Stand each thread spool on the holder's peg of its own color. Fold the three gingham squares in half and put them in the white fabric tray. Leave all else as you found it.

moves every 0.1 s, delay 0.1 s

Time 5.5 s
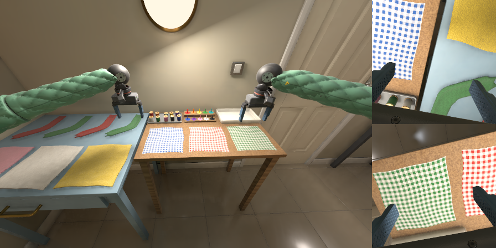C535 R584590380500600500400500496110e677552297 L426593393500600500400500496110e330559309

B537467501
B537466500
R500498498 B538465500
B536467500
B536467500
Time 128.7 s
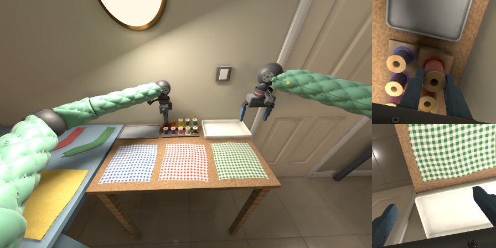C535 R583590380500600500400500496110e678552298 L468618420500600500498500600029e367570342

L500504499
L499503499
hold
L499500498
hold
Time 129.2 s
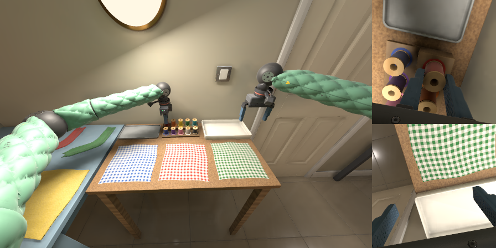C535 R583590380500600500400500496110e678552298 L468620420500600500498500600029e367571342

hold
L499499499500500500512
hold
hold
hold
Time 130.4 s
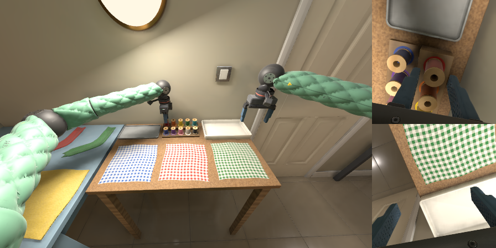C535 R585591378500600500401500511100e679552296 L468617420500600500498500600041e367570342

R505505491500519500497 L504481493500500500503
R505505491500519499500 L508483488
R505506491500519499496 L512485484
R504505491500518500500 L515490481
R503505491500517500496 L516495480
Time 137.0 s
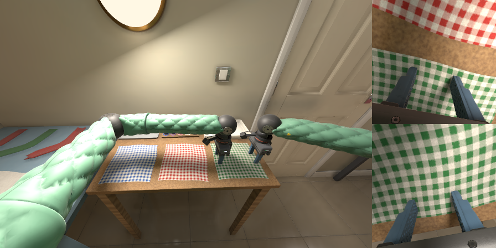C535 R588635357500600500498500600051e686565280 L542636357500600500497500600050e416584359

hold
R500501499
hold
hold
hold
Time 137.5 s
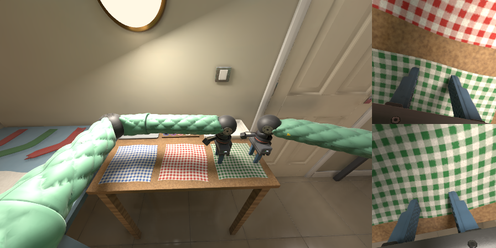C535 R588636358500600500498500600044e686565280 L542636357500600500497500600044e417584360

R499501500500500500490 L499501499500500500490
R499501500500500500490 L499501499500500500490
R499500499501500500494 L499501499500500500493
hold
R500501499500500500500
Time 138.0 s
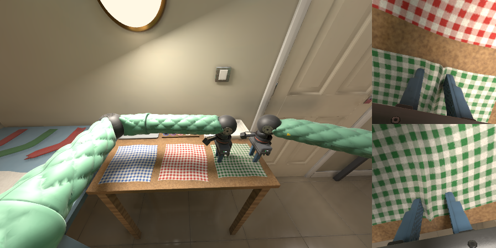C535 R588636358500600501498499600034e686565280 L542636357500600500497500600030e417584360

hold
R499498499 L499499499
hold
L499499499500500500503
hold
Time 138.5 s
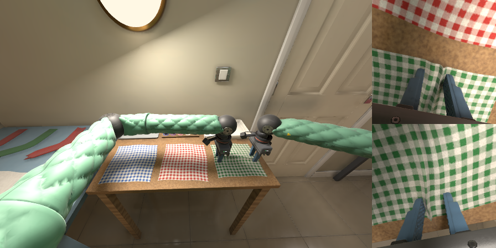C535 R588636357500600500498500600029e686565280 L542636357500600500497500600029e416584360

hold
R499499499 L499499499500500500496
R499500499 L499500499
R499501499
L499501499
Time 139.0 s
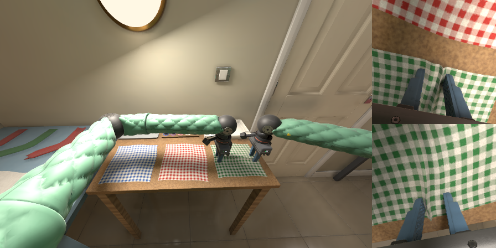C535 R588636358500600500498500600029e686565280 L542636357500600500497500600028e416584360

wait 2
R499501499500500500491 L499502499500500500492
hold
L499501499
hold
R499501499501500500495 L500501499500500500494
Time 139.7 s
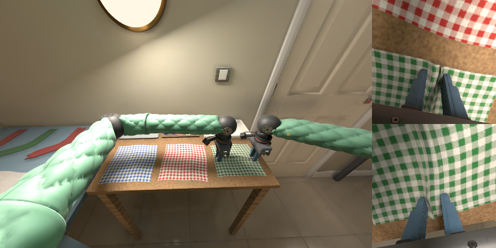C535 R588636358500600500498500600021e686565280 L542636357500600500497500600021e417584360

hold
R499501499500500500492 L499501499500500500493
hold
R499501500500500500497 L499501499500500499497
hold
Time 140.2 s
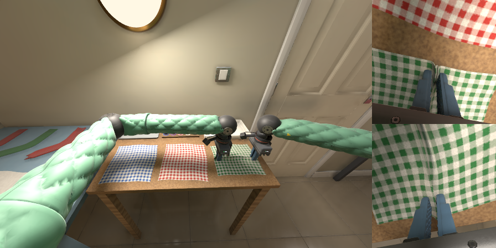C535 R588636357500600500498500600010e686565280 L542636357499600500497500600010e417584360

L499502499500500500500
hold
R500500500 L499501499
hold
R499501501
hold
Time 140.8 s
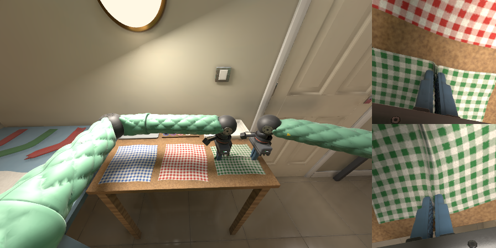C535 R588636357500600500498500600006e686565280 L542636357500600500497500600005e417584360

L499501499500500500495
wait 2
L499502499
R500500500
L499501499
R499501500
hold
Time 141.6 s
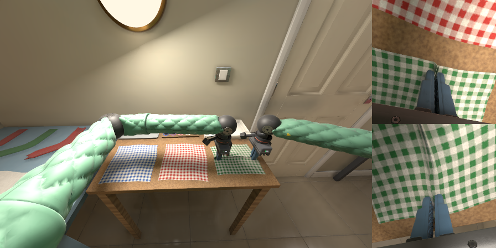C535 R588636358500600500498500600005e686565280 L542636357500600500497500600002e417584360

hold
hold
hold
L499502499
R499500500
L499501499
R499501500
hold
hold
hold
hold
L499502499
hold
R499500500 L499501499
hold
R499501500
hold
hold
L499502499
hold
L499501499
hold
hold
R499500500
L499502499
R499501500
L499501499
hold
hold
hold
hold
R499500500
L499502499
R499501500
L499501499
hold
hold
hold
hold
R499500500
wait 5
R499498499
hold
R499499499500500500495
hold
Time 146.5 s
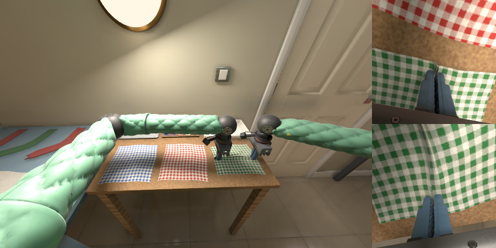C535 R588636357500600500498500600004e686565280 L542636357500600500497500600002e416584360

L499502499
R499499499500500500507
hold
hold
hold
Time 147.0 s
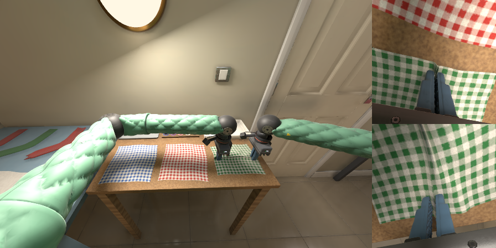C535 R588636357500600500498500600008e686565280 L542636357500600500497500600002e417584360

R500499500500500500495
hold
hold
R499499499
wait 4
R499497499501500500500 L499499499
R499495500 L499497499
R499491500 L499492498
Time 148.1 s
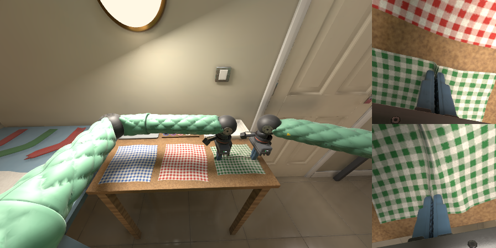C535 R588636357500600500498500600002e686565280 L542636357500600500497500600002e417584360

R499488500 L499487498
R499485499 L500484498500500499500
R499484499 L500484498
R499483500 L499483499
R500482500 L499482499
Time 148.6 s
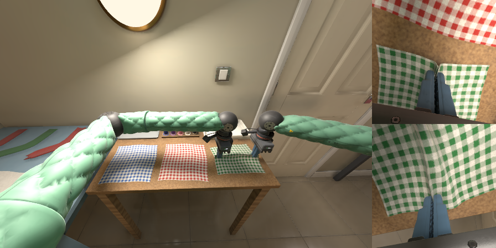C535 R588630357500600501498499600002e686564279 L542630356500600500497500600002e416582360

R500479499 L499480499
R499477499 L499478499
R499477499 L499477500
R499478499 L499478500
R499477500 L499478500
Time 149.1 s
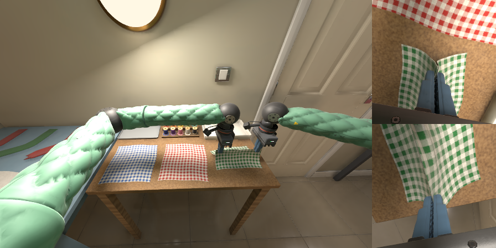C535 R588620358500600500498500600002e686562279 L542620356500600500497500600002e416577361

R499478500 L499478500
R499480500 L499479500
R499482500501499500500 L500481500
R499483503503499500500 L500483503502500500500
R499484506505500500500e500495502 L499484506505500500500
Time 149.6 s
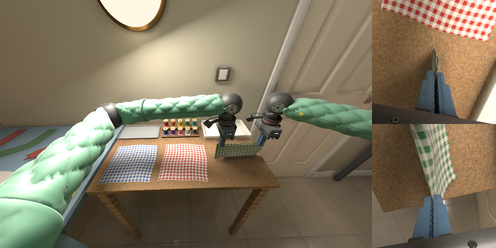C535 R588610358500600501497499600002e686560279 L542610357500600500497500600002e417572361

R499485509507501500500 L499485509508500500500
R499485512510500500500 L499486512510500501500
R500486515513500500500 L499487515512500501500
R500486517514500500500 L499486517514500500500
R499488516514500500500 L499488517514500500500
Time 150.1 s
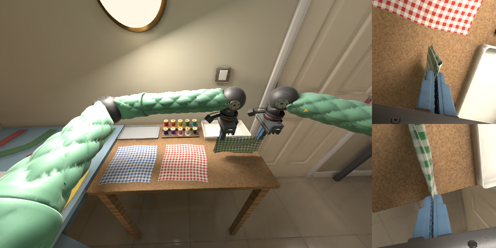C535 R588604364500599515497485599002e687558278 L542604363499599514497486599002e418564362

R498489515513500501500 L499489515513500500500
R499492512510500501500 L499493511510500500500
R500494508507500500500 L499494508508500500500
R499496504504500500500
L499498501
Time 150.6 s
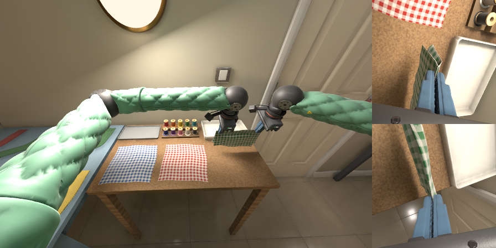C535 R588600371499594534498466594002e687558275 L542600370499594533497467594002e417558362

hold
hold
hold
R499498505501500500500 L499498505501500500500e503497500
R499498514502500500500e496501510 L499497514503500500500
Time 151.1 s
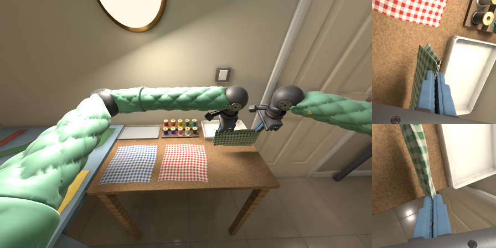C535 R588600371499594535498465594002e688558275 L542600370499594534497466594002e417557362

R499497524503500499500e495499516 L499496524504500500500
R499496530505499499500e493497518 L500495530505500500500
R499499532505500500500e493502518 L499498532505500500500
R499497532505500500500 L500497532505500500500
R500496531505500500500 L500497531505500500500
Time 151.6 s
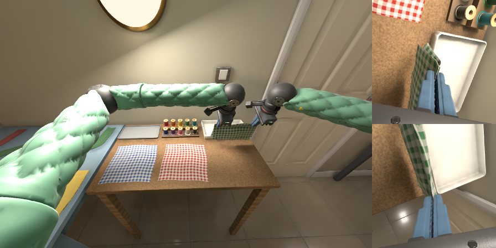C535 R588598386499591541498459591002e685557283 L542598384499591540498460591002e417553362

R499497529505500500500 L499497529505500500500
R499497529504500500500 L499497528505500500500
R499498528503500500500 L499497528504500500500
R499498528503500500500 L499498528503500500500
R499499527504500500500 L498499527503500500500
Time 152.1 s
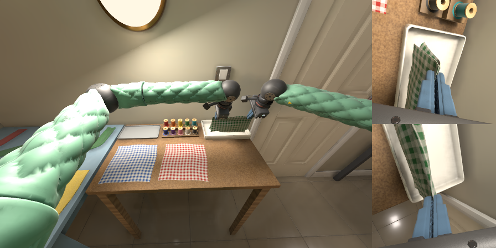C535 R588598400499589546498454589002e682558290 L543598399498589546498454589002e418552362

R498499527504500500500e491501519 L498499527503500499500
R498499527503500500500e490500519 L498500527503500499500
R498499526503500500500 L498501526503500500500
R498502524 L498502525503500500500
R498503522502500500500 L499502522503500500500
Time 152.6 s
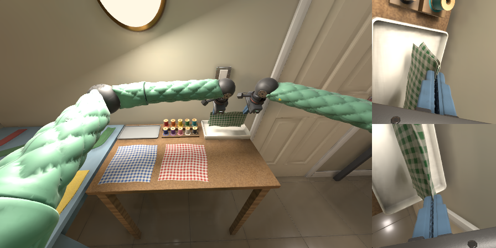C535 R588599414499586550498450586002e678559297 L542599413499587550498450587002e419553362

R498502521503500500500 L499502520
R498502518 L499503518502500500500
R499503516502500500500 L498503515e507505501
R498504513 L498504513502500500500e507505501
R499506511 L499505511e507507501
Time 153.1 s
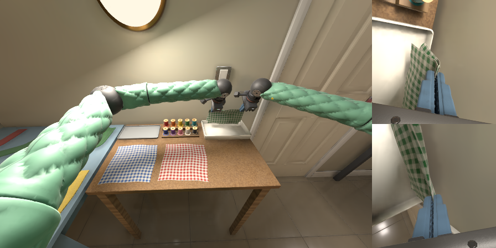C535 R588601425498585553498447585002e674561304 L542601424498585553498447585002e420554362

R499507510501500500500 L499508510e507510501
R499508509502500500500 L499508509501500500500e507510501
R499508506 L499508506e507509501
R499507504 L499507504e508507501
R498505503 L499505502
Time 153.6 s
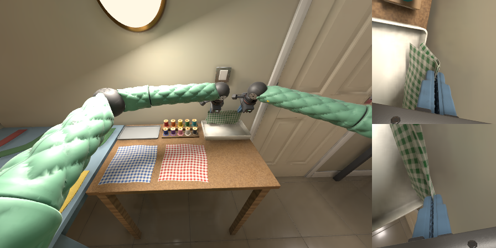C535 R588607430498584554498446584002e673562305 L542606429498584554498446584002e421557362

R498504501 L499503501
R499500500 L499500500
hold
hold
hold
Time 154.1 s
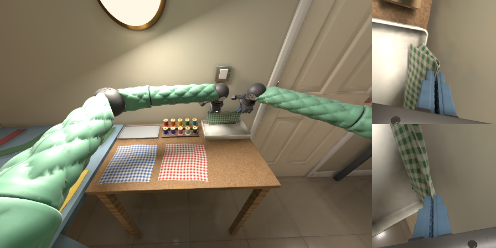C535 R588608431498584555498445584002e672563306 L542608430498584554498446584002e422557362

hold
hold
hold
hold
hold
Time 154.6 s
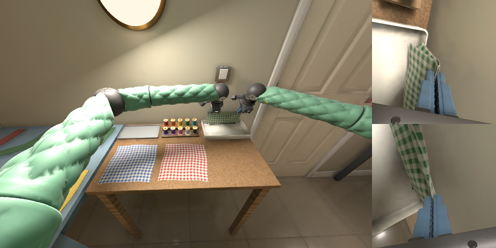C535 R588608431498584554498445584002e672563306 L542608430498584554498446584002e422557362

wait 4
R499500499 L499500499
R499503499 L499503499
R499506499e496500506 L499506499501501499500
R500507498e497502504 L500508498
R500506495501500499500 L499508494501500500500
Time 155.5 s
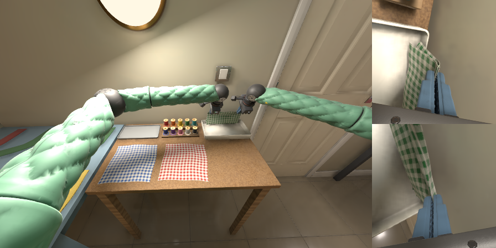C535 R588609431498584555498445584002e672562306 L542609430499584555498445584002e421558362

R500506490 L500506490
R499508485501500500500 L500508486501500500500
R499506485501500500500 L500506486
R500507485501500500500 L499507485501500500500
R499508486501500500500 L499508486502500500500
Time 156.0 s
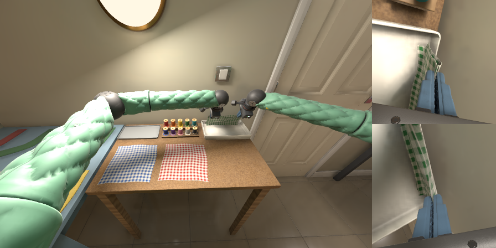C535 R588614427499583556497444583002e674564303 L542614425499583556498444583002e420561362

R500509487501500500500 L500509487
R499509487 L499509487
R500509488501500500500 L499509487
R499509488 L499509487501500500500
R499509488 L499509488
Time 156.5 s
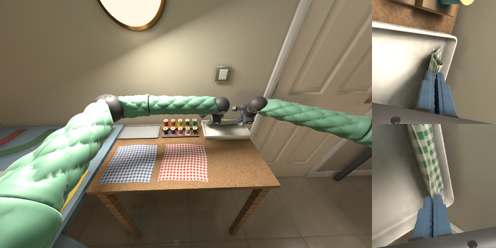C535 R588619420499582557497443582002e677566299 L542619419499582557498443582002e419564362

R500508488 L499509488
R500508489 L499509489
R500508489 L500509490
R499509489 L500509490
R499508490 L500508490
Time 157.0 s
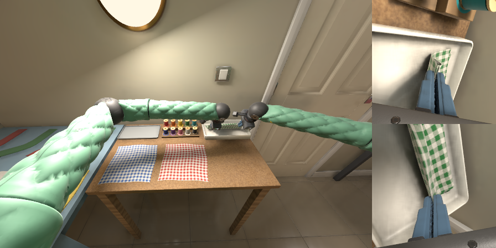C535 R588625415499582557497443582002e679568295 L542625414499582558498442582002e418567362

R499507491 L499507490e503506500
R499506491 L499507491e503505500
R500506491 L499506491
R500505492 L499506492
R500504493 L500504493
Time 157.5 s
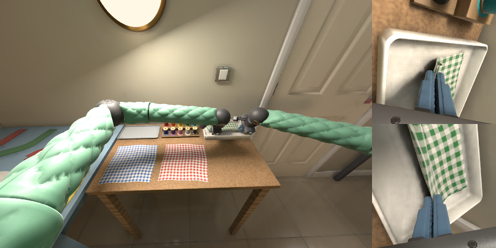C535 R588629411499582557497443582002e680569293 L542630409499582558498442582002e418569361

R499503493 L500503494
R499502495 L499501495
R499501496 L499501496
L499500498
hold
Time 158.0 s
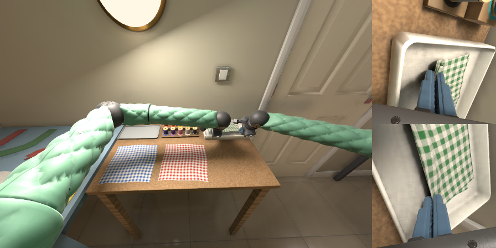C535 R588632408499582557497443582002e681570291 L542632407499582558498442582002e418571361

hold
R499498500500500500517 L499498499500500500516
hold
R499498499
hold
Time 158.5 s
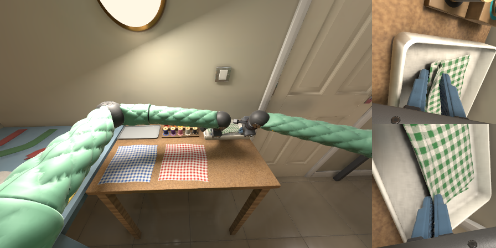C535 R588632408498582557498443582014e681570291 L542632407499582558498442582018e418571361

hold
R499497498 L499497498
R499495497 L499495497
R499492496 L499493495
R499491494 L500491494
R499489493 L500490493
